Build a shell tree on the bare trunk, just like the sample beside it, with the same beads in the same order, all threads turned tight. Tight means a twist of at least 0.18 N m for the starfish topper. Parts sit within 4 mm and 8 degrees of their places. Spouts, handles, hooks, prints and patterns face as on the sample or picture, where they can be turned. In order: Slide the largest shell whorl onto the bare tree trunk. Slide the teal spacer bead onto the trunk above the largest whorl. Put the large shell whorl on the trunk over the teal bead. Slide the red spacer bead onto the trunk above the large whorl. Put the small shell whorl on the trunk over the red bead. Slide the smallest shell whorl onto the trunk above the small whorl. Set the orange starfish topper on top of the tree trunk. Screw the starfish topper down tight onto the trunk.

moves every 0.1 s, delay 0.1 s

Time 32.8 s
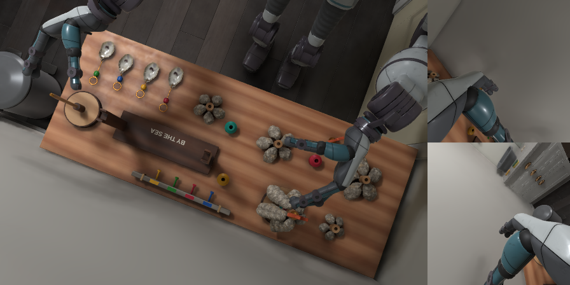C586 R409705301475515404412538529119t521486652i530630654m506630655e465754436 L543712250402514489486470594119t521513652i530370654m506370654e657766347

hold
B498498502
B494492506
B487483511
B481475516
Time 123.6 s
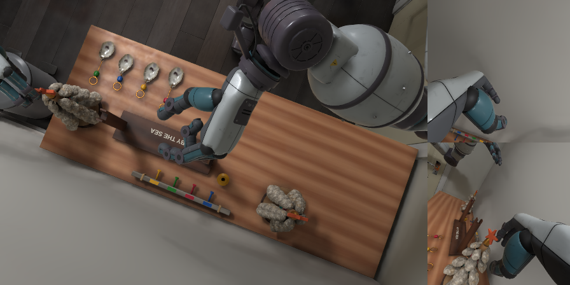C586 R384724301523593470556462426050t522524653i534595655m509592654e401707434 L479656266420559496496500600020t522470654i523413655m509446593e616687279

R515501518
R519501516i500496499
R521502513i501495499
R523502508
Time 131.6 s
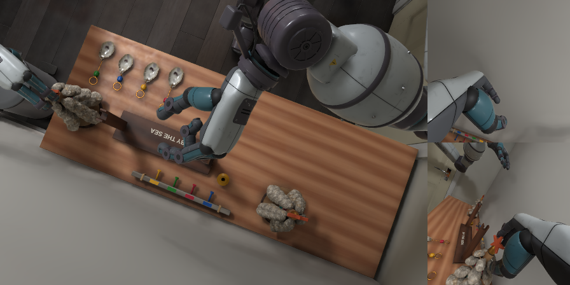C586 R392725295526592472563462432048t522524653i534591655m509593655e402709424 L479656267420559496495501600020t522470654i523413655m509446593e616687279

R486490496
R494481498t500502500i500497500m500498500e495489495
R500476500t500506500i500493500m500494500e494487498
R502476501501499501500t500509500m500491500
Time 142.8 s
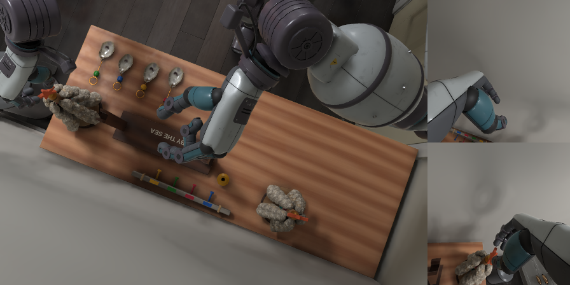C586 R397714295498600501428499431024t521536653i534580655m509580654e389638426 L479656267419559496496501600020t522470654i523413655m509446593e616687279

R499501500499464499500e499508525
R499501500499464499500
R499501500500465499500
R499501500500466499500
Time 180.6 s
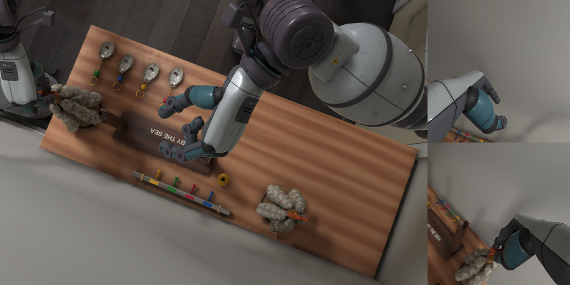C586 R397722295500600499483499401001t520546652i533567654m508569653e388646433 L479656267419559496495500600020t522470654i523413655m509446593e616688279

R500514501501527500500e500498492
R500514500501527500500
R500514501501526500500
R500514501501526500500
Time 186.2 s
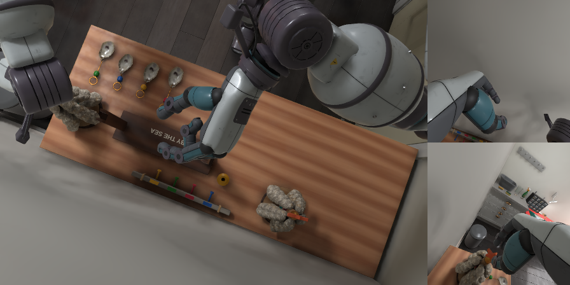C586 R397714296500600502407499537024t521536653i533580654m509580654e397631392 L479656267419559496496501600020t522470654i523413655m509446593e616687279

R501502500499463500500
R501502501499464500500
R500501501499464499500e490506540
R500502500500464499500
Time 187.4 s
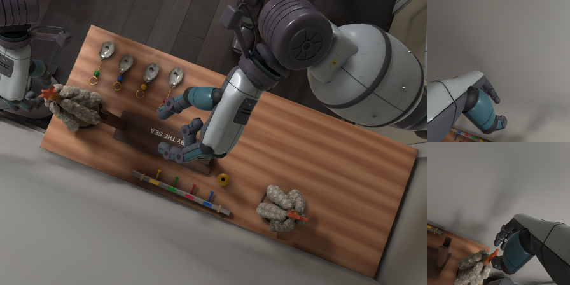C586 R397714295498600501460500408024t521536653i533580654m509580654e389641432 L479656267420559496496501600020t522470654i523413655m509446593e616687279

R499501500499466499500
R499501500500467498500
R499501499500468498500e500500497
R499501499500469499500
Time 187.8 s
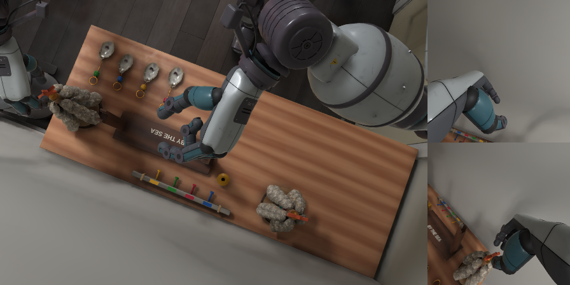C586 R397714296498600500505500400024t521536653i533580654m509580654e388643434 L479656267420559496495501600020t522470654i523413655m509446593e616687279

R499500499500468499500e499509490
R500501500500467499500
R500502499500466499500
R500499498500476499500
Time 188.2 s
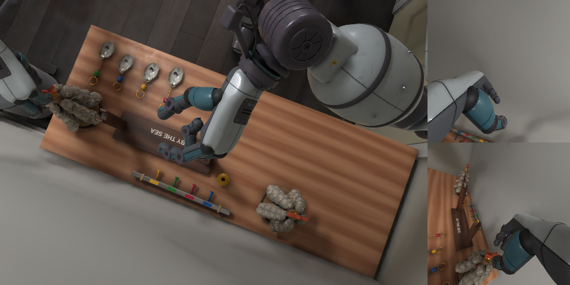C586 R397714295498600498549499413024t521536653i533580654m509580654e388646429 L479656267420559496495501600020t522470654i523413655m509446593e616687279

R500500499501489499500
hold
R500500501
R500501501500500499500
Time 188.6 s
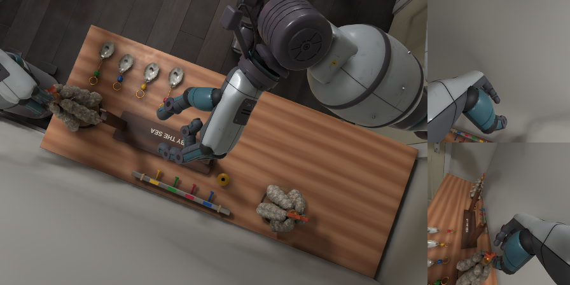C586 R397714295499600499558500418024t521536653i533580654m509580654e388646426 L479656267420559496495501600020t522470654i523413655m509446593e616687279

R500501500
R500501500500500500500
R500500499
R500500500
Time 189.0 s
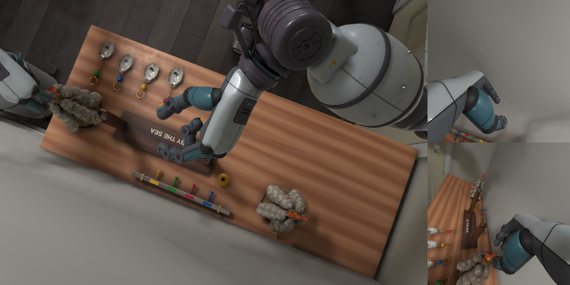C586 R397714295500600499558499418024t521536653i533580654m509580654e388646426 L479656266420559496495500600020t522470654i523413655m509446593e616687279

R500503500
R500511500501501500500
R500517500502502500500t500502500i500498500m500498500
R500519500t500504500i500496500m500496500
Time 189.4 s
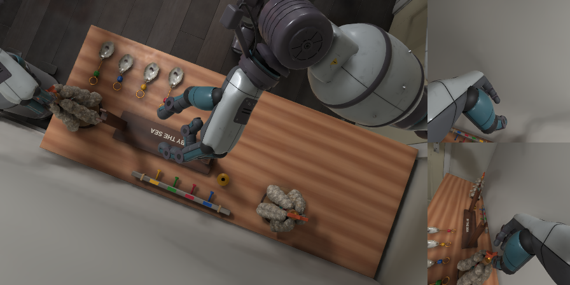C586 R397717295499600500557500418023t521536653i533580654m509580654e388647425 L479656267420559496495501600020t522470654i523413655m509446593e616687279

R500515500i500496500e500501498
R500508500t500504500i500495500m500496500e500499499
R500502500t500504500i500495500m500496500
Rt500504500i500495500m500496500
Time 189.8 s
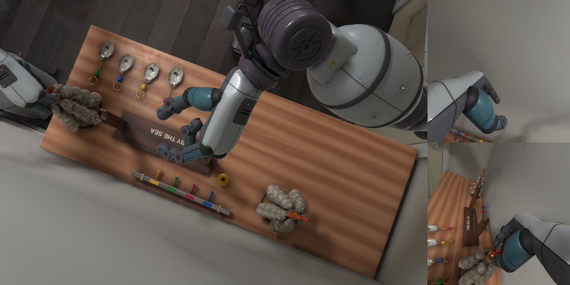C586 R397721295500600500556501417013t522541653i533574655m509575654e388647425 L479656266420559496495500600020t522470654i523413655m509446593e616687279

Rt500504500i500495500m500496500
Rt500504500i500495500m500496500
Rt500504500i500495500m500496500
Rt500503499i500498499m500499499
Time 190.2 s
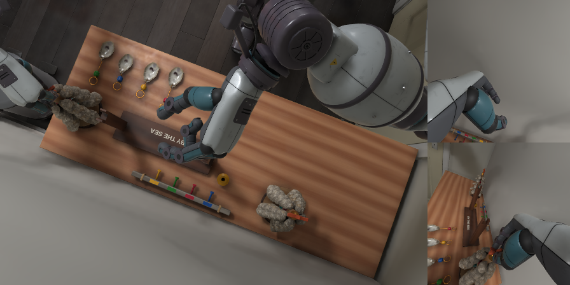C586 R397721295499600500556501417005t522544654i534568655m509571655e388648425 L479656267420559496495501600020t522470654i523413655m509446593e616687279

R500501500t501516494i498493496m500493496
Rt503529488i497487494m499487493
Rt504535484i496483493m499484492
Rt504533485
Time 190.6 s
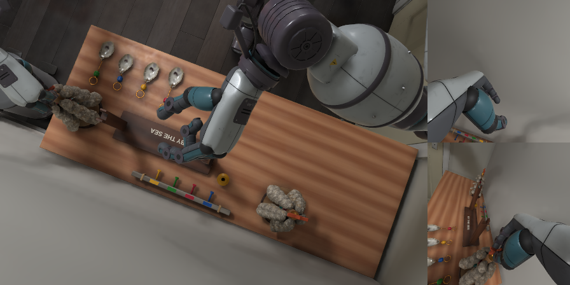C586 R397722295499600500556501417002t522547652i533568654m509570653e388648425 L479656267420559496495501600020t522470654i523413655m509446593e616687279

R500507500500506500500m498484492
R500515500500514500500
R500517500500519500500t505533485
R499517500500521500500
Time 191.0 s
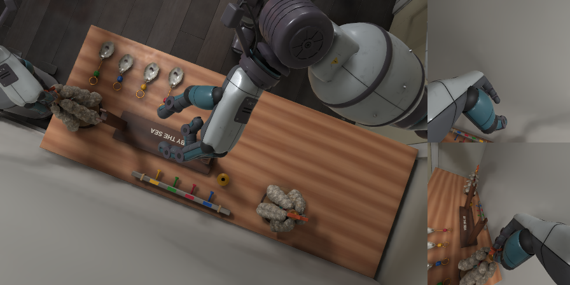C586 R397722295499600500543500410001t521547652i532567654m509569653e388647427 L480656267419559496496501600020t522470654i523413655m509446593e616687279

R499516500500521499500e500498511
R499516500500521499500
R499516500501521500500
R500516500501521500500
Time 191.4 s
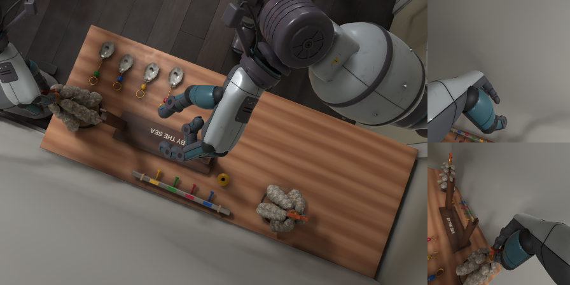C586 R397722295500600499515500401001t521547652i532567654m509569653e388646431 L479656267419559496496500600020t522470654i523413655m509446593e616688279

R500516500501522500500
R499516500501525500500
R500516500501526500500
R500516500500526500500e500499495
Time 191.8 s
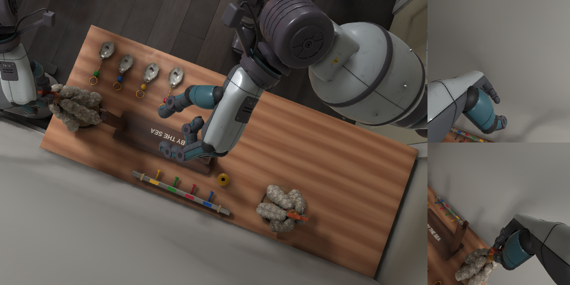C586 R397722295500600500482500402001t521547652i532567654m509569653e388645432 L480656267419559496495501600020t522470654i523413655m509446593e616688279

R500516500500526500500e500498492
R500516500501527500500
R500516500501527500500
R500516500501527500500
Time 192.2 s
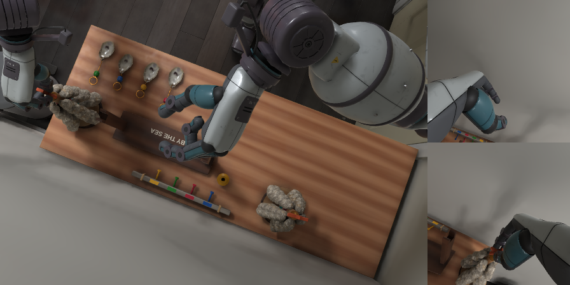C586 R397722295500600499448499415001t521547652i532567654m509569653e388644429 L479656267419559496495501600020t522470654i523413655m509446593e616688279

R500516500501526500500
R500516499501526499500e501498477
R500516499501527499500e502496473
R500516499502527500500e502496472
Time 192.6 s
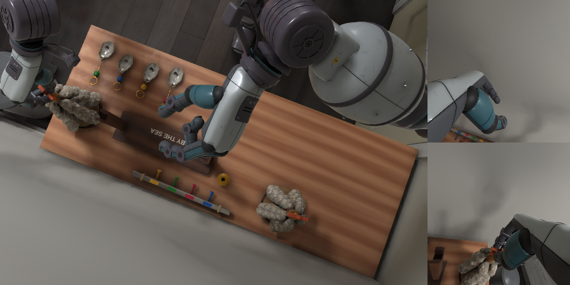C586 R397722295501600498421499439001t521547652i532567654m509569653e389643422 L479656267419559496495501600020t522470654i523413655m509446593e616687279

R500516499502527500500e503498470
R500516500502526500500e503500471
R500516499502518500500e503500477
R500516499502508500500
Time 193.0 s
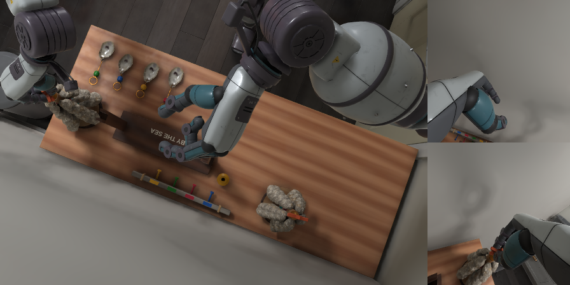C586 R397722295500600499405500468001t521547652i532567654m509570653e390641413 L480656267420559496495500600020t522470654i523413655m509446593e616688279

hold
R500516500
hold
R500516499501503499500
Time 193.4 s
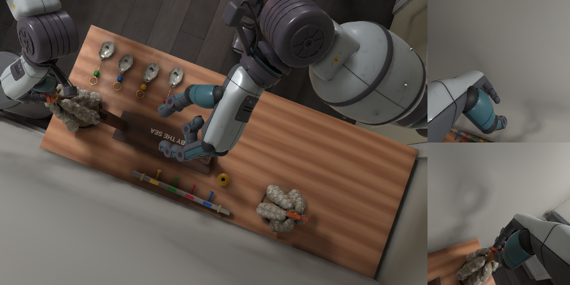C586 R397722295500600499405499469001t521547652i532567654m509570653e390641412 L479656267419559496495501600020t522470654i523413655m509446593e616687279

R500517499501510499500
R500518499501517499500
R500519499501520500500
R500518499502521500500e505502474
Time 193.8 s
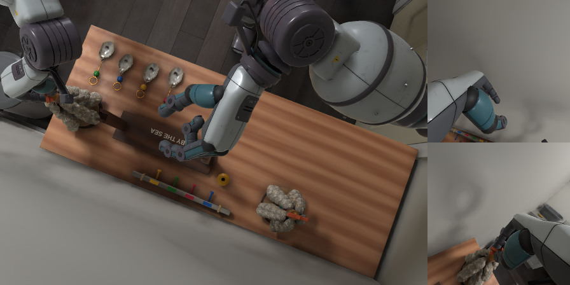C586 R397722295500600498401500488001t521547652i532567654m509569653e391641407 L480656267419559496495501600020t522470654i523413655m509446593e616687279

R500518499502521499500e506500473
R500518499502522499500
R500518499501521499500
R500518499501522499500
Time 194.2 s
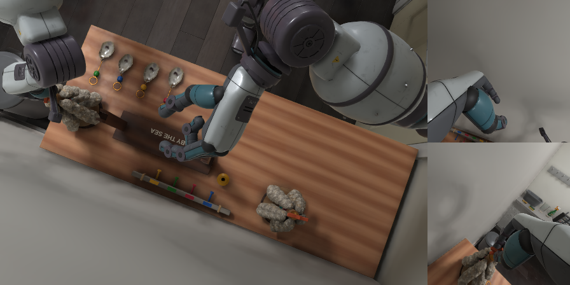C586 R397722296500600499402500517001t521547652i532567654m509570653e393640398 L480656267419559496495501600020t522470654i523413655m509446593e616687279

R500518499501524499500
R500518499502525499500e507507475
R500518499502526499500e508507474
R500518499502526499500e508508476
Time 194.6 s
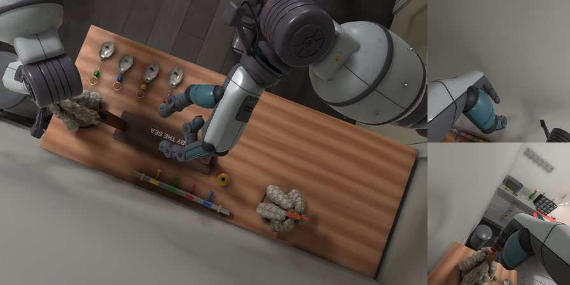C586 R397722296500600498413501549001t521547652i532568654m509570653e396641390 L480656267419559496495501600020t522470654i523413655m509446593e616687279

R500518499501526499500e507510478
R500518499501526499500e508507477
R500518499502527499500e509501477
R500518499502523499500e508500481
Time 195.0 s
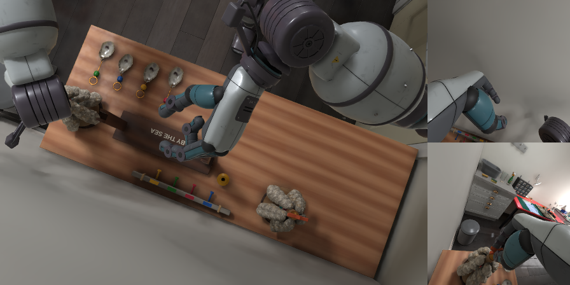C586 R397722296500600499436501577001t521547652i532568654m509570653e399641382 L480655267419559496495501600020t522470654i523413655m509446593e616687279

R500518499501513499500
hold
R500518499501501499500
hold
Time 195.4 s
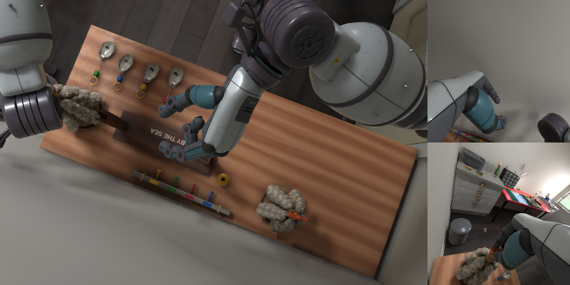C586 R397722296499600499446501584001t521547652i532568654m509570653e400641380 L480656267419559496495501600020t522470654i523413655m509446593e616687279

hold
R500516499501499499500t504528488i498485494m499487494
R499514499t501512496i500494498m500494498
R499509499501499499500t500499500i499500500m499500500
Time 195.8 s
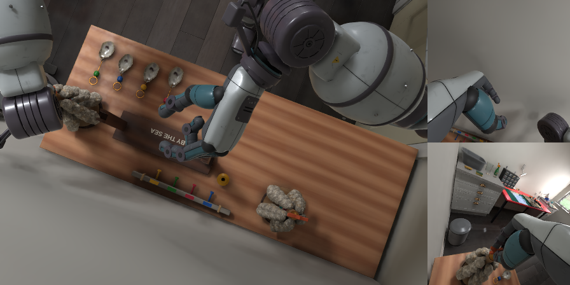C586 R397722296499600499445500584002t521547652i532568654m509570653e400641380 L480656267419559496495501600020t522470654i523413655m509446593e616687279

R500505499501499499500i499500500m499500500
R500503499i499501500m500501500e501495500
R500500499t500499500e502491500
R500494499t500498500i500502500m500502500e504485497
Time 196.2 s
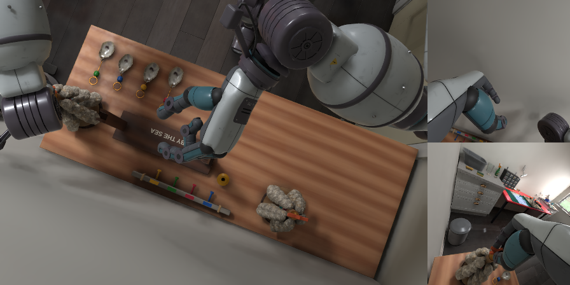C586 R397722295500600500445500583006t521545652i532570655m509572653e400639380 L479656267420559496495501600020t522470654i523413655m509446593e616687279

R500488500500499500500t500494500i500507500m500506500e503485499
R500482499501496500500t500491500i501513499m500511500
R500482500502491499500t500498501i502504500m500503501
R500489500501480499500t500497501i502502500m500503501
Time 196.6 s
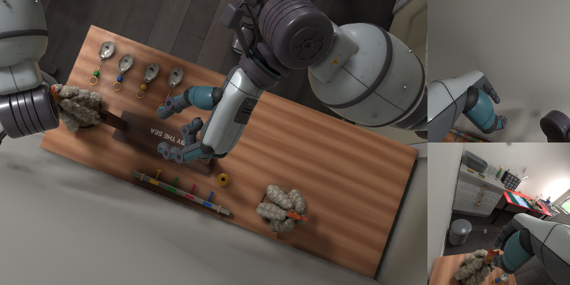C586 R397715295500600501440500580022t521538653i533580654m509580654e401633381 L479656267419559496495501600020t522470654i523413655m509446593e616687279

R500496500500470500500i501500501m500500501
R500502501500465500500i500501500e492494523
R501502500500464500500i500501500
R501502500500464500500
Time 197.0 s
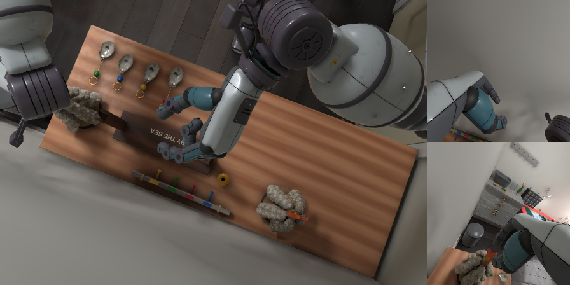C586 R397714295500600501411499546023t521537653i534580655m509580655e397631390 L479655267419559496496501600020t522470654i523413655m509446593e616687279

R501502500500463500500e490499532
R500501500500463500500
R500502500499463500500
R500502501499464500500e490505540
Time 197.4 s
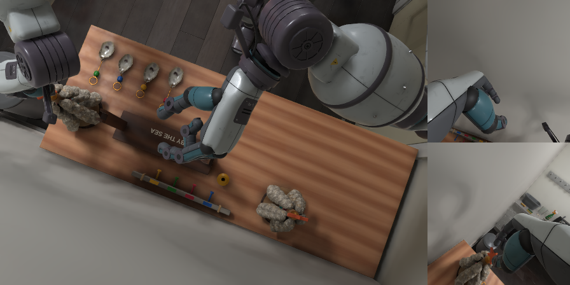C586 R397714295499600502400499496023t521537653i534580655m509580655e393631403 L479656266419559496496501600020t522470654i523413655m509446593e616687279

R499502501499464499500
R500501500499464499500
R500502500499464499500e493511541
R500501500499463499500
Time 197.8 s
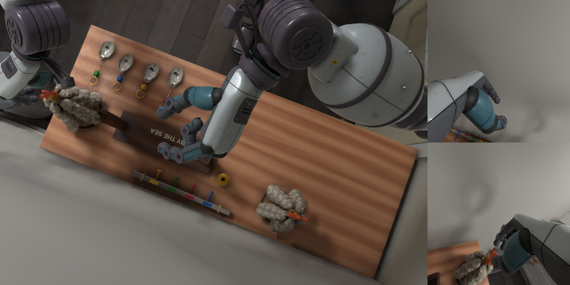C586 R397714295498600501415499448023t521537653i534580655m509580655e390634418 L479656267419559496496501600020t522470654i523413655m509446593e616687279

R500501501499463499500e495521538
R499501501499464499500
R499502501499464499500
R499501499499464499500
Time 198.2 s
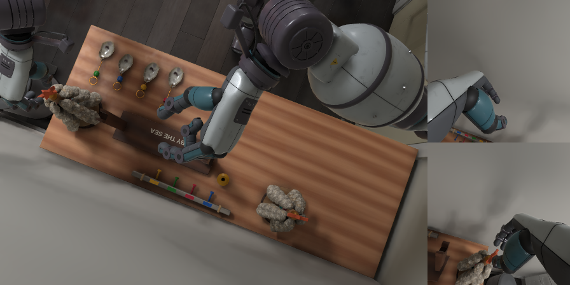C586 R397714295498600501451500413023t521537653i534580655m509580655e389641430 L479656267420559496496501600020t522470654i523413655m509446593e616687279

R499501499499465499500e500503513
R499501500500467499500
R499500500500468499500
R499500499500468499500
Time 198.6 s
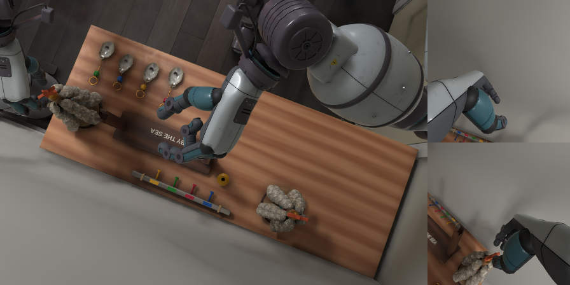C586 R397714295497600500497500400023t521537653i534580655m509580655e388642434 L479656267420559496495501600020t522470654i523413655m509446593e616687279

R499501499500468498500e499510493
R499500499500468498500e499515490
R500502500500467499500
R500501499500470499500
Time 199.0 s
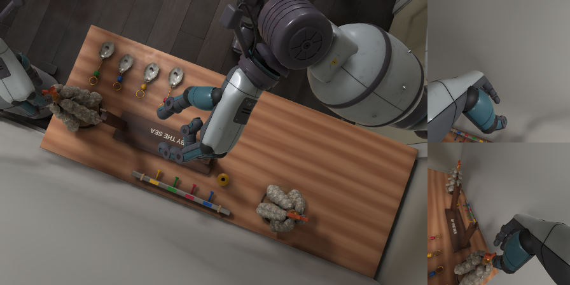C586 R397714295498600499542499409023t521537653i534580655m509580655e388646430 L479656267419559496495501600020t522470654i523413655m509446593e616687279

R501502499500482499500
R500500499
hold
hold
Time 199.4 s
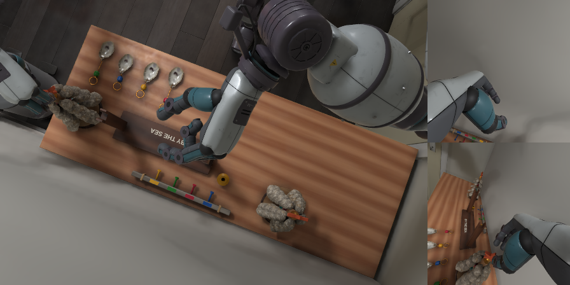C586 R397714295499600498556499417023t521537653i534580655m509580655e388647427 L479656266420559496495501600020t522470654i523413655m509446593e616687279

hold
hold
R500502500
R500503500501500500500
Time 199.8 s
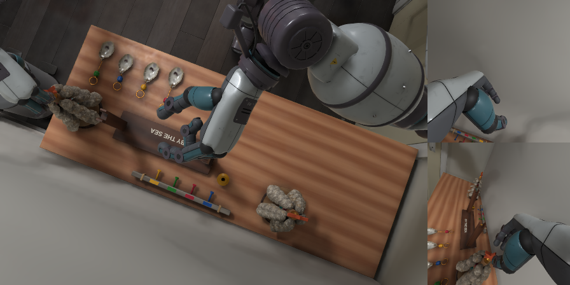C586 R397714295499600498555499417023t521537653i534580655m509580655e388647427 L479656267420559496495501600020t522470654i523413655m509446593e617687279

hold
hold
hold
R499507501500501500500
R500514501500502499500t501502500i500498500m500498500
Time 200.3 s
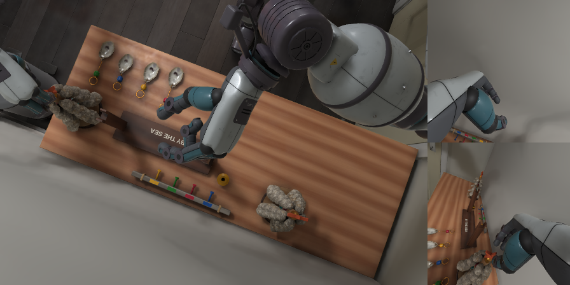C586 R397715295499600499555500417023t521537653i534580655m509580655e388648426 L479656267420559496495501600020t522470654i523413655m509446593e617687279

R500518501501502499500t501505500i500495500m500495500
R500515500i500495500m500495500
R500509500500501500500t500505500i500495500m500494500
R500505500t500504500i500495500m500494500
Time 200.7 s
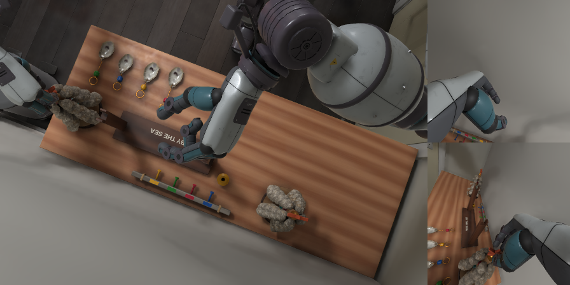C586 R397721295500600500553500415014t522541653i534575655m509576655e388649426 L479656266420559496495501600020t522470654i523413655m509446593e617687279

Rt500504500i500495500m500494500
Rt500504500i500494500m500494500
Rt499500500i500494500m500499499
Rt500501500i500498500m500498499
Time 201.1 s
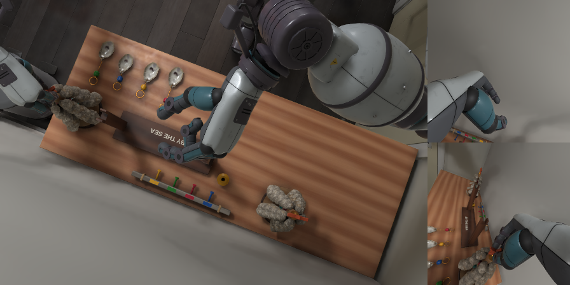C586 R397722295500600500553500415005t522544654i534569655m509570656e388649426 L479656267420559496495501600020t522470654i523413655m509446593e617687279

Rt501515495i498494497m499492496
Rt503529489i497488494m499486493
R500500501t505537483i496483492m498482490
hold
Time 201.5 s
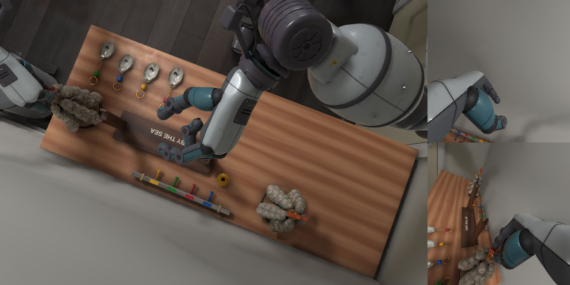C586 R397722295500600500553500415002t521546653i533568654m509569655e388650426 L479656266420559496495500600020t522470654i523413655m509446593e617687279

Rm499482491
Ri497482492
hold
R501498500
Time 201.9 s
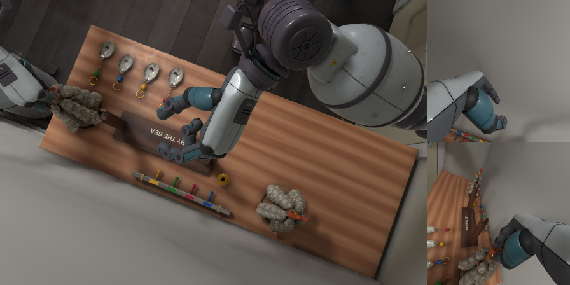C586 R397722295500600500553500415001t522547653i533568654m512568654e388650426 L479656266420559496495500600020t522470654i523413655m509446593e617687279

hold
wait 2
R500507500500508500500
R500514500500515500500
R501515502500520500500
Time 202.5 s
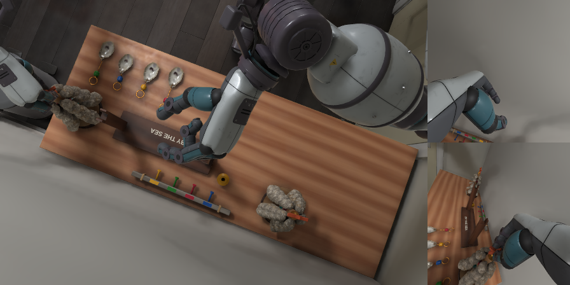C586 R397722295500600499547499412001t523546653i533568654m512568654e388649428 L479656267419559496496501600020t522470654i523413655m509446593e616687279

R501515501500521500500
R500515501501521500500
R500514501501520500500
R501514501501520500500e500497506
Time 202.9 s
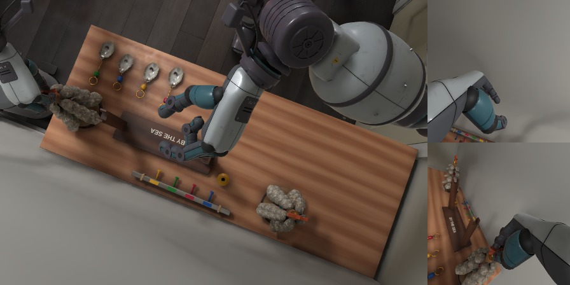C586 R397722295500600499520499402001t522546653i533567654m512568654e388649432 L479656267420559496495500600020t522470654i523413655m509446593e617687279

R501514501501521500500e500497504
R501514501501523500500e500498502
R501514501501525500500
R501514501501526500500
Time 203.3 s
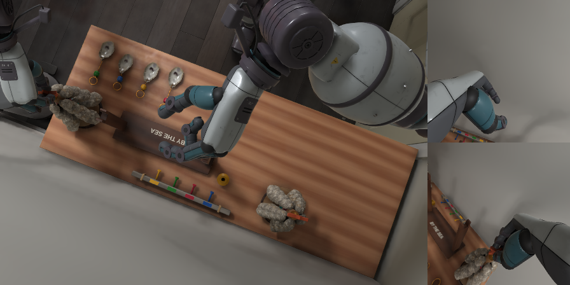C586 R397722295500600499490499401001t522546653i533567654m512568654e388647433 L479656267419559496496501600020t522470654i523413655m509446593e616687279

R501514500500526500500
R501514500500526500500
R501514500501526500500
R501514500501527500500e500498483
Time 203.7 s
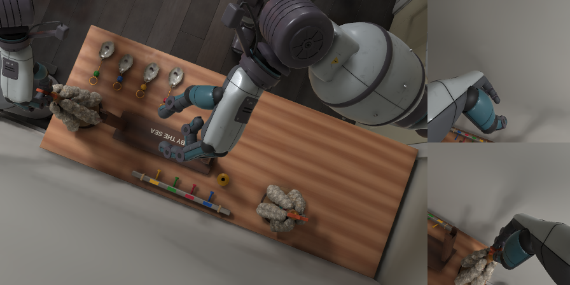C586 R396722295500600498455498411001t522547653i533568654m512568654e388647431 L479656267419559496495501600020t522470654i523413655m509446593e616687279

R501514500501527500500e500497480
R501514500501526500500e501498476
R501514500502526500500e501499475
R501514500502526500500e502499472
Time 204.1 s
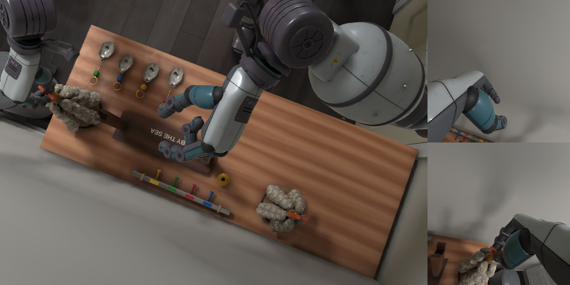C586 R396722296500600498426499433001t522547653i533568654m512568654e388646424 L479656267420559496495501600020t522470654i523413655m509446593e616687279

R501514500501527500500e502499471
R501514499501527500500
R501514499502525500500
R501514499502516500500
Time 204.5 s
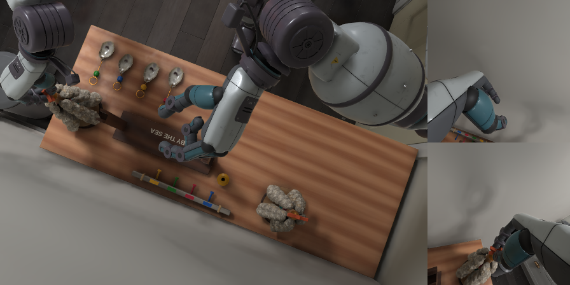C586 R397722296499600498407499464001t522547653i533568654m512568654e389645414 L479656267420559496495501600020t522470654i523413655m509446593e616688279

hold
hold
hold
hold
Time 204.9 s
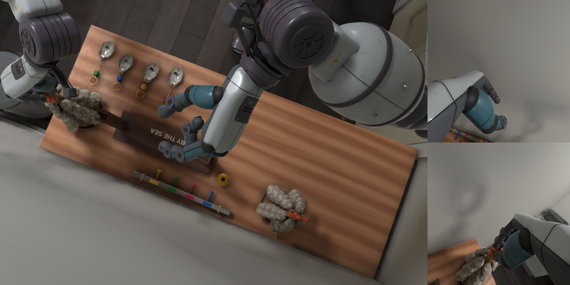C586 R397722296499600499404499473001t522547653i533568654m512568654e390645412 L479656267419559496495501600020t522470654i523413655m509446593e616687279

R500516499501508499500
R500518499501516499500
R501518499501520499500e505502474
R501518499502521500500
